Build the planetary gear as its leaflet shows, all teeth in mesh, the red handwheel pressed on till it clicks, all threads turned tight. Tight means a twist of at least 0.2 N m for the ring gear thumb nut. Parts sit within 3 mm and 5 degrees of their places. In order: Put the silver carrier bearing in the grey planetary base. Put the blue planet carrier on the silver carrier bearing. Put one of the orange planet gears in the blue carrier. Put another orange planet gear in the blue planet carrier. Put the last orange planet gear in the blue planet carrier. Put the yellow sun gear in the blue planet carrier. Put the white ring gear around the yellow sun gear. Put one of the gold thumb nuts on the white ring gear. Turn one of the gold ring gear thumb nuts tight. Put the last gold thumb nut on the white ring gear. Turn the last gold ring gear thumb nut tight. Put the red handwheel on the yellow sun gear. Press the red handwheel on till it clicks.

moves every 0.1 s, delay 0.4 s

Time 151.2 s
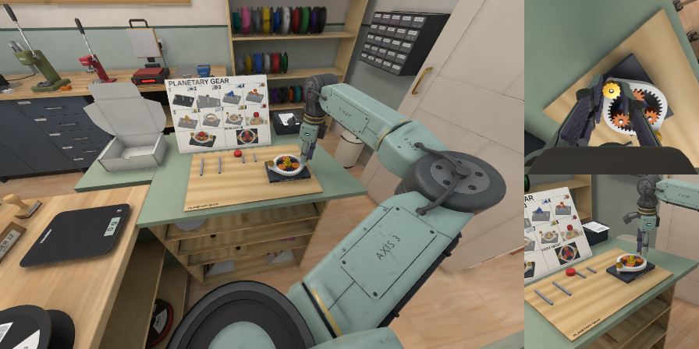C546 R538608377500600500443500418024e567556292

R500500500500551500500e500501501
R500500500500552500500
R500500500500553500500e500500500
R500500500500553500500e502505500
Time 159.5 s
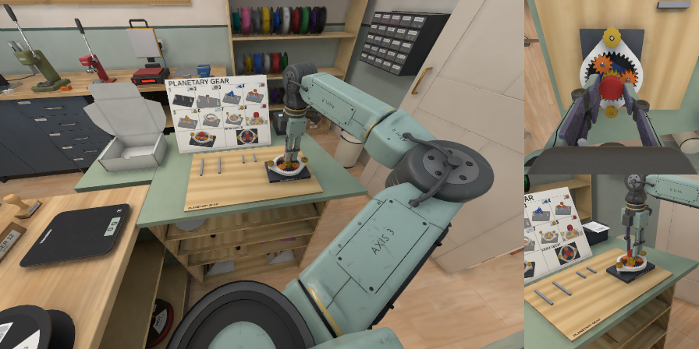C546 R522601375500600500483500598033e563553295

R500501500
hold
hold
hold
R499501500
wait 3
R500502500
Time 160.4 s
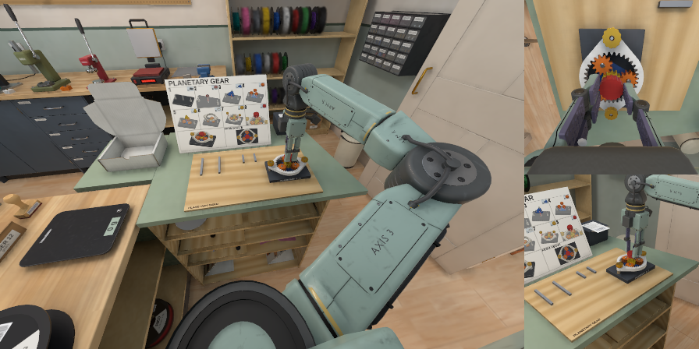C546 R522602375499600500483500598033e564554295

R500504500
R500505500
R500504500
hold
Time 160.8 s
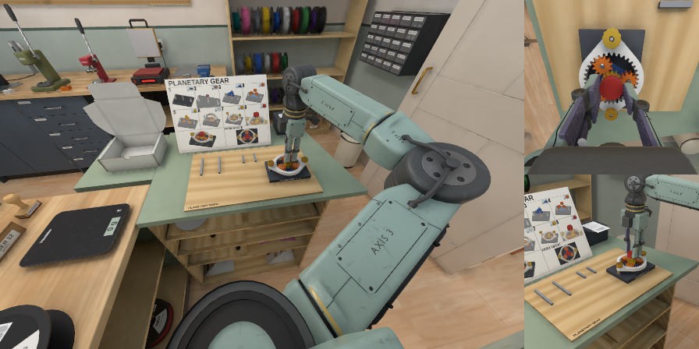C546 R522602375500600500483500598033e564554295

hold
R500505500
R500508500
R500511500
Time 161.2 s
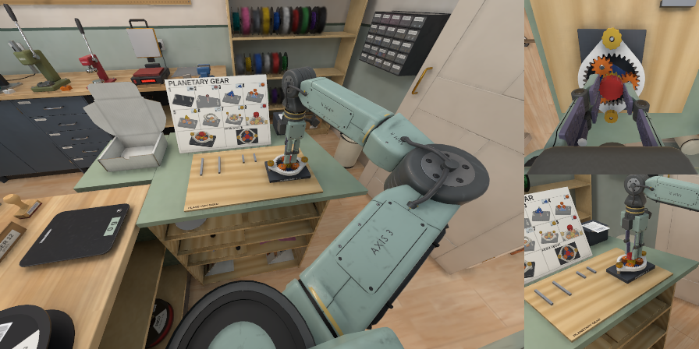C546 R522604375500600500483500598033e564555296

R500513500
R500514501
R500515501
hold
hold
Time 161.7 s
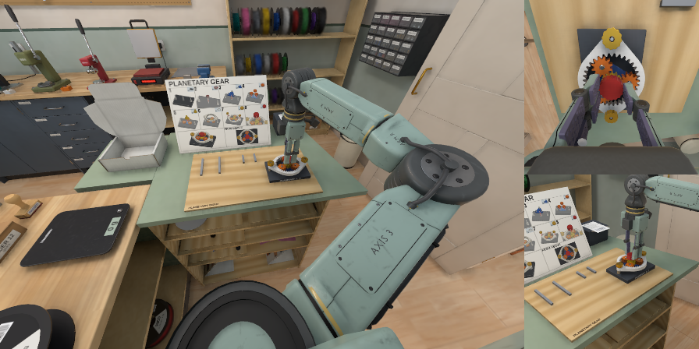C545 R522604375500600500483500598033e564555296

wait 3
R500511500
R500507500
R500504500
R500501500500500500510
R500500500500500500509
hold
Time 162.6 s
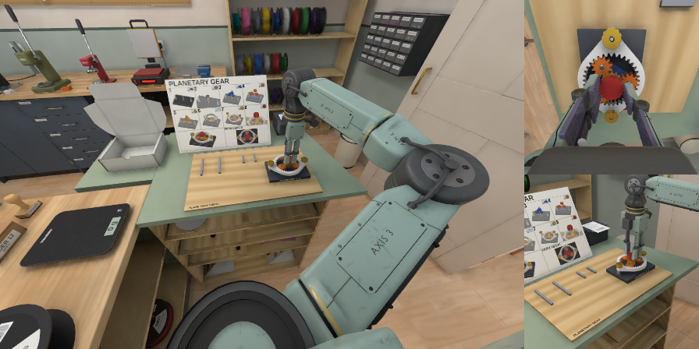C545 R522604375500600500483500598033e564555296

hold
hold
hold
R500495500
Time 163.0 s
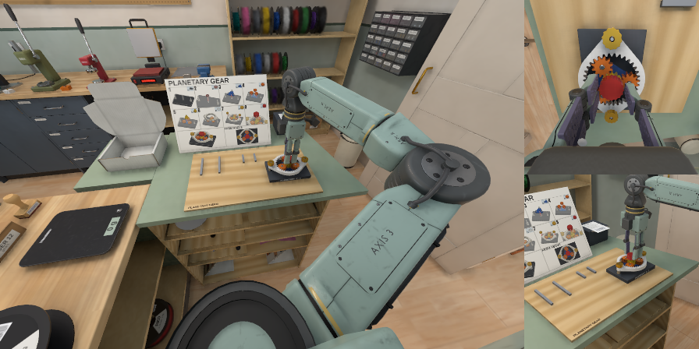C546 R522604374500600500483500598041e564555295

R500491500500500500472
R500494500
hold
R500500500
hold
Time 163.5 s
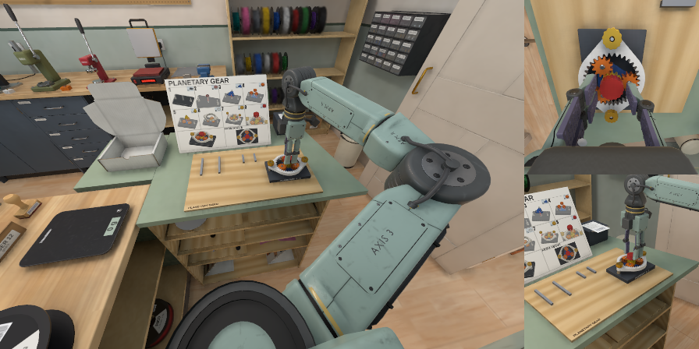C546 R522603374500600500483500598042e564554295

hold
R500501500
R500504500
R500507500
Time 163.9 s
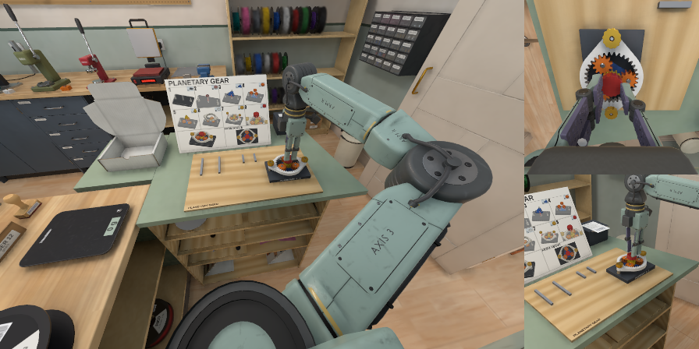C546 R522601374500600500483500598021e563553295

R500509500
R500510500
R500513500
R500516500
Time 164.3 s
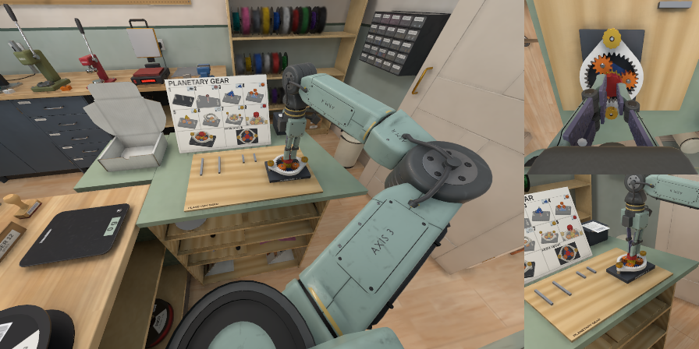C546 R522602374500600500483500598014e564554295

hold
R500517500
hold
hold
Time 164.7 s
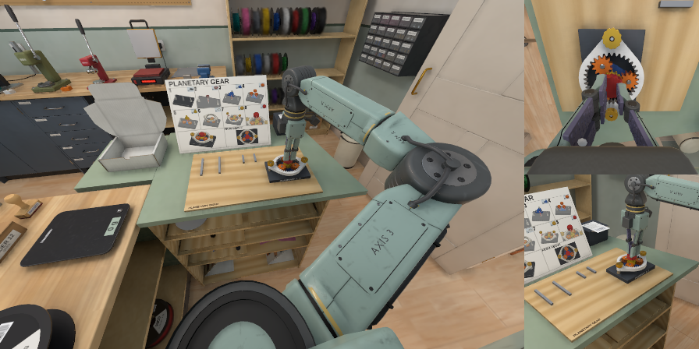C545 R522603375500600501483499598014e564554296

hold
R500510500
R500504500
R500499500
R500494499500500500500
R499483496503500499500
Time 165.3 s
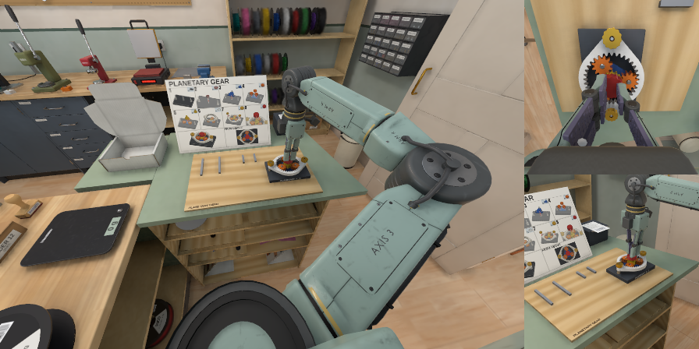C545 R522603375500600501483499598014e564554296

R498476491507500499540
R497478485512500498540
R496483480516500496540e517492465
R495484477518500496540e519499463
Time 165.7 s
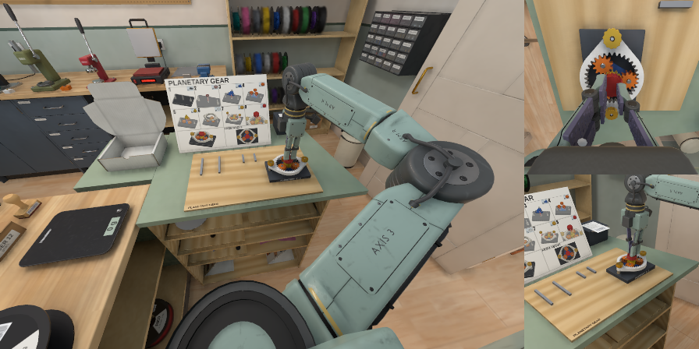C546 R522600374500600501483499598014e564553295

R495485478517500497540e518509469
R496488482515500497536e514511476
R497491487511500498500
R499495493505500499500
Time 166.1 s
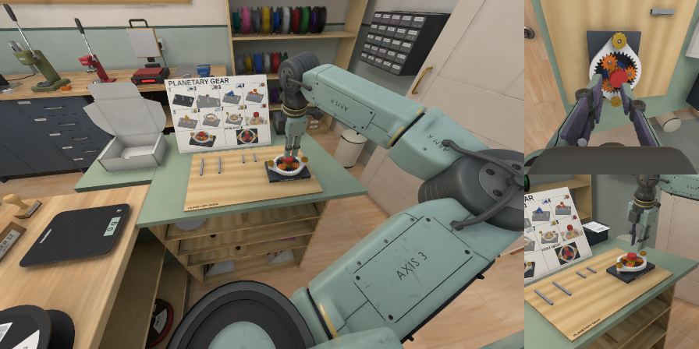C546 R521592367505598521482480596030e568548284

R500499498
hold
hold
R501502505496500501476
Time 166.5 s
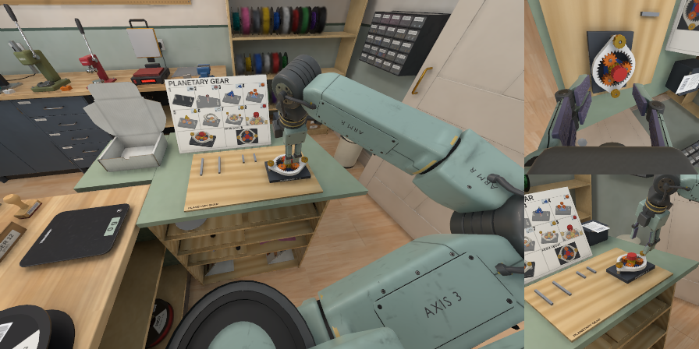C546 R519586360508591540481462590066e575551272

R502505511492500502500
R503508516488500503500
R504508519485500503500
R505508520485500503500
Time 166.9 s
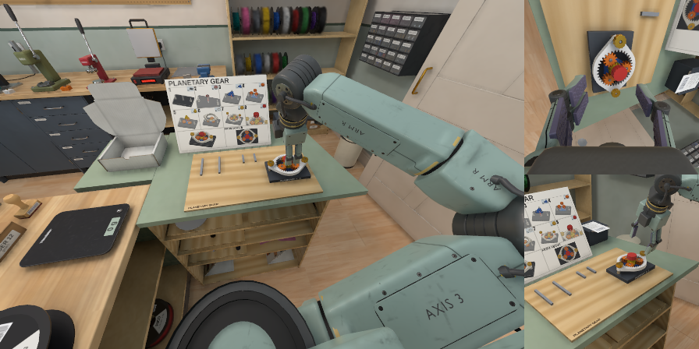C546 R519586360508592539481463591070e575551272

R504509520485500503500
R504514518486500503500
R503519515488500502500
R502525509493501501500
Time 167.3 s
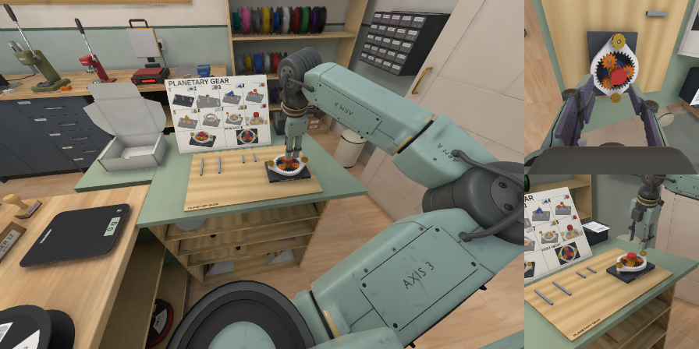C546 R521589367504598521482480596046e571551282

R501527504
R501523501500500500500
R500516500
R500509500
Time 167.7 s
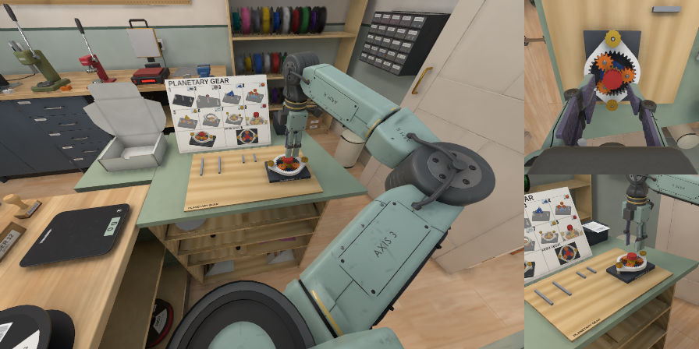C546 R522596374500600501483499599046e564554295

hold
hold
hold
R500500500500500500482
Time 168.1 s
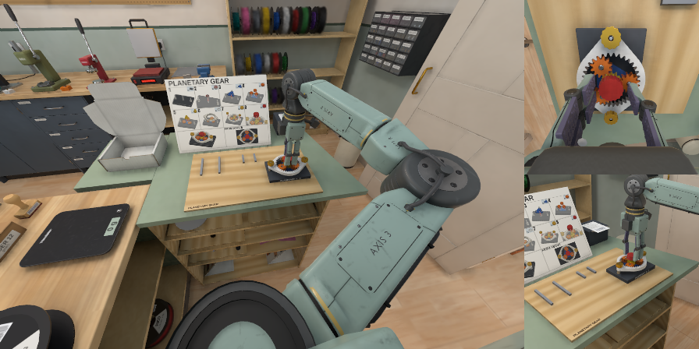C546 R522605375500600500483500599046e564558296

hold
hold
hold
hold
hold
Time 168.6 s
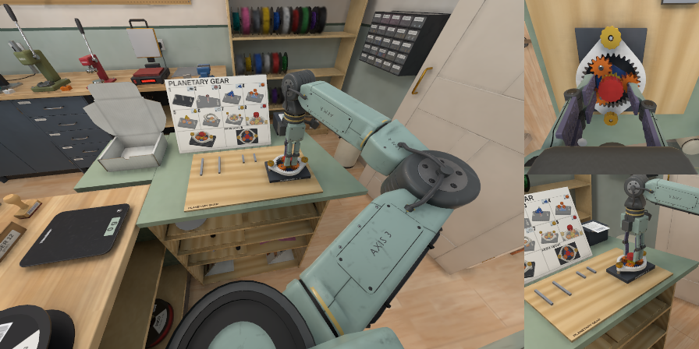C546 R522606375500600500483500599045e565558296

hold
R500500500500500500490
R500498500
R500496500
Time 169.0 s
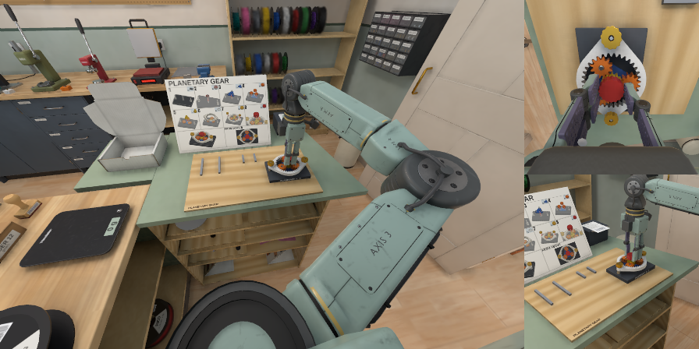C546 R522606375500600500483500599035e565558296

R500495500
hold
R500499500
hold
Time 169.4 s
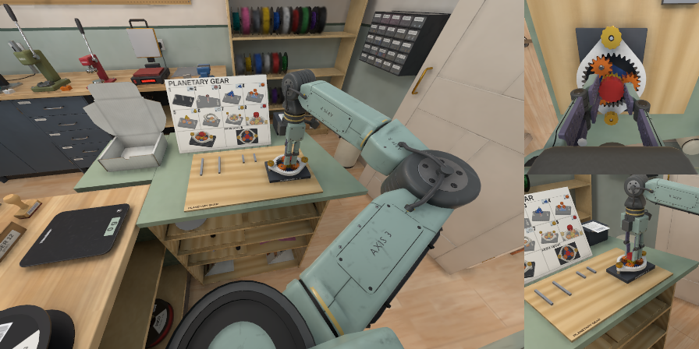C546 R522605375500600500483500599034e565558296

hold
R500503500
R500505500500500500510
R500504500500500500508
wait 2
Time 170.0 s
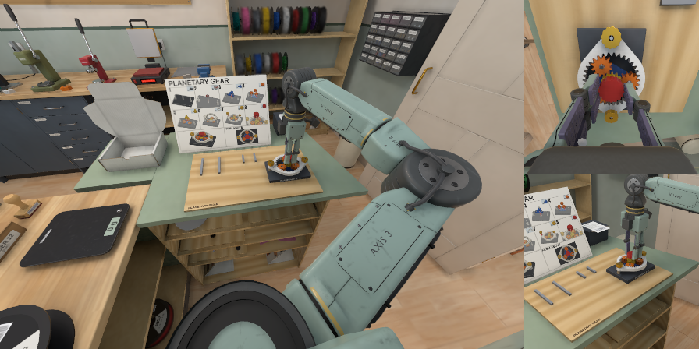C546 R522604375500600500483500599034e564558296

R500499500
R499489500501500500500
R499478498503500500500
R498474490507500498500
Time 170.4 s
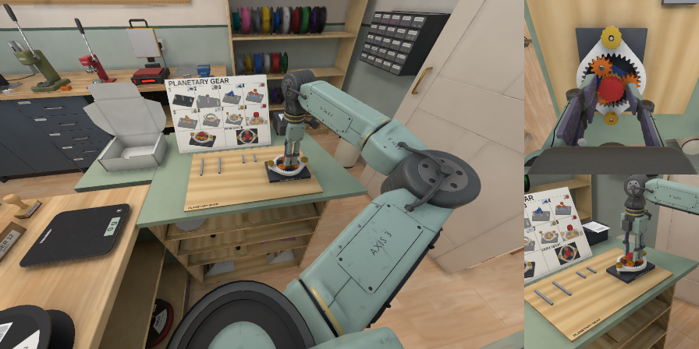C546 R522605375500600500483500599042e565558296

R497474484512500497528
R496478481514500497500
R496484481515500497500e515496469
R496487481515500497500
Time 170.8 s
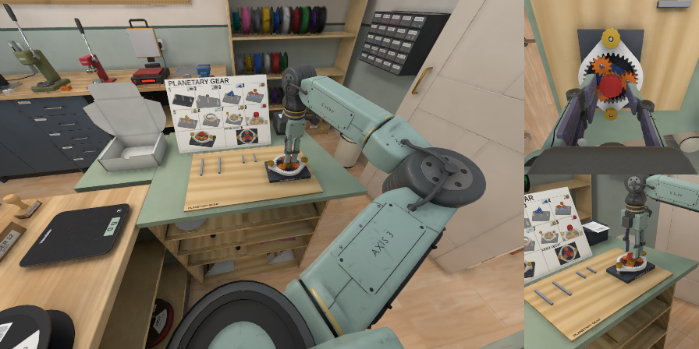C546 R522601374500600502483498599043e565556295

R496488481514500497500
R497490485511500498500
R498493490507500499500
R499497495504500499500
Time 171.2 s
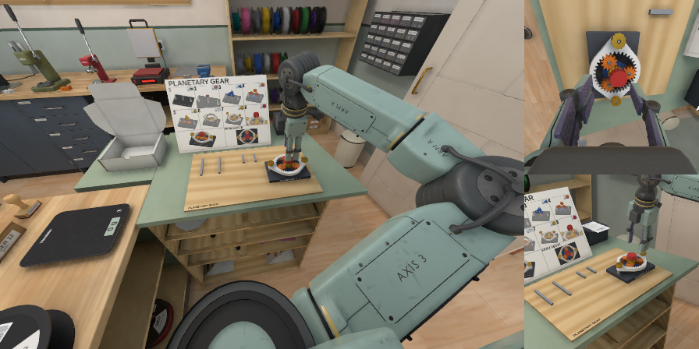C546 R521591367505597522483479596058e570551282

hold
hold
hold
hold
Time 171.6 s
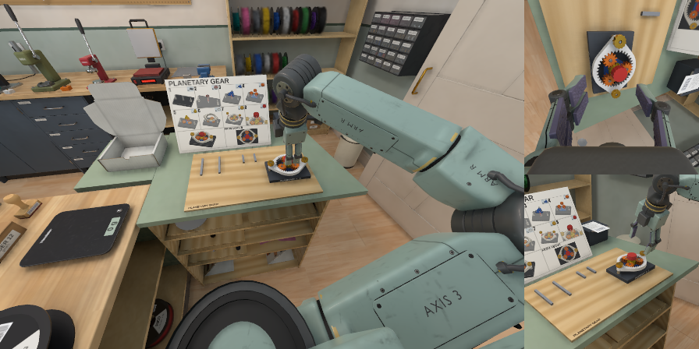C546 R519587360508592539482463591071e575550272

hold
hold
hold
hold
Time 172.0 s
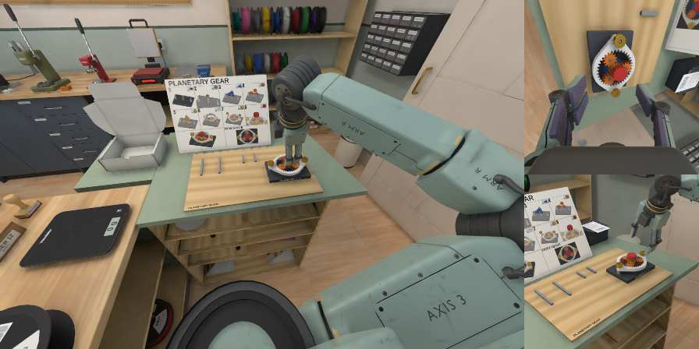C546 R519587359509591540482462590071e575550271

hold
hold
hold
hold
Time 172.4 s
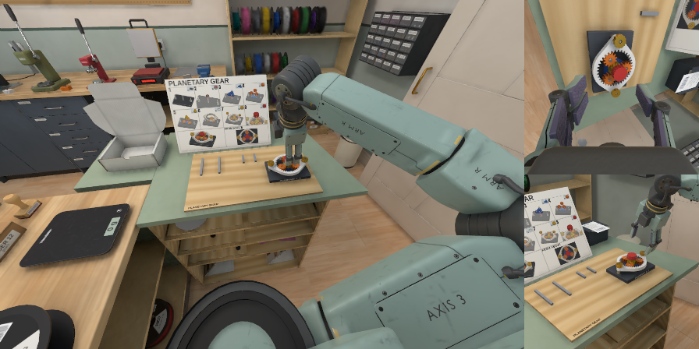C546 R519587359509591540482462591071e575550271

hold
hold
hold
hold
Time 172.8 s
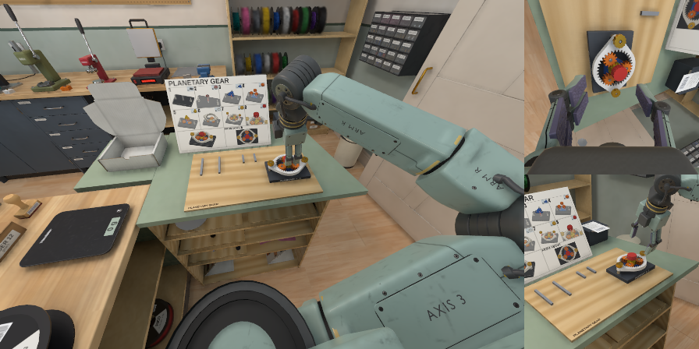C546 R519587360509591540482462591071e575550271

done
